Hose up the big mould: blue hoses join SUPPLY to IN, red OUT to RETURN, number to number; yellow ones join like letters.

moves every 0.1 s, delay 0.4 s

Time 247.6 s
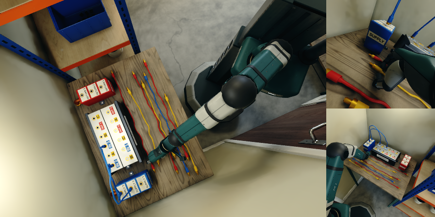C584 R489762215503596473409492460010t517529606i517565608m506543574e553645280

Rt500502498i501496497m500500499
Rt502514492i503487491m500500497
Rt503524486i505481485
Rt504525484i505479484m500500497
Rt503525484i505477483m500500497
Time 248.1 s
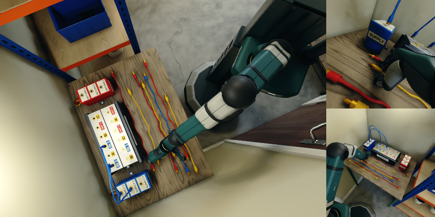C584 R489762215503596473409492460003t517532607i518558609m506543574e553645280

Rt503524485m500500497
Rm500500497
Rm500500497
hold
Rm500500497
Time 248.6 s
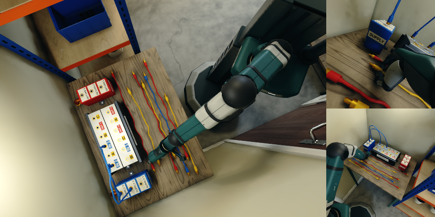C584 R489762215503596473409492460000t518535605i519557607m507543570e553645280

hold
R500500499
Ri506476481m500501498
hold
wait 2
R500493500
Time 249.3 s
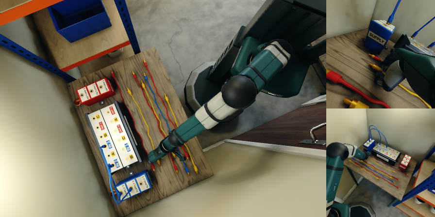C584 R489762215503596473409492460000t518536605i519557608m507543565e553645280

R500484500
R502471502501498502500
R505463504502496504500
R510465507504492508500
R514472509505488511500
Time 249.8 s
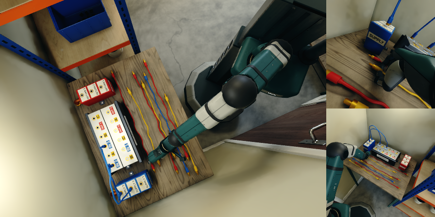C584 R489760215503596473409492460000t518536605i518557608m507544563e553645280

R516479510506487513500
R517481510507487513500
R517482511507487513500
R517483511507487513500
R516483511507488513500
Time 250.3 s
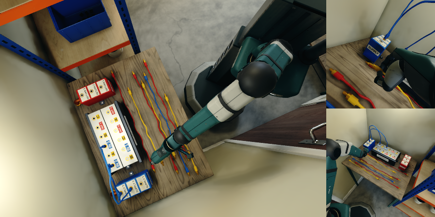C584 R492746218495597477415484450000t518536605i518557608m507544563e560632285

R516483510507488513500
R516483511507488514500
R516483511507488514500
R513484511507489514500
R510485510507489515500
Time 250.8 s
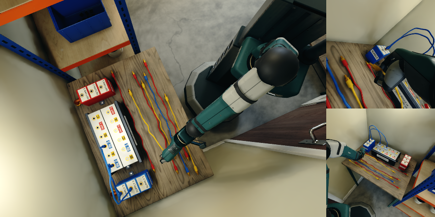C584 R501735225474596486437472428000t518536605i518557608m507544563e568623291

R505487508508490515500
R499489507508491515500
R492491506508492515500
R486493504509493516500
R481495503509493517500
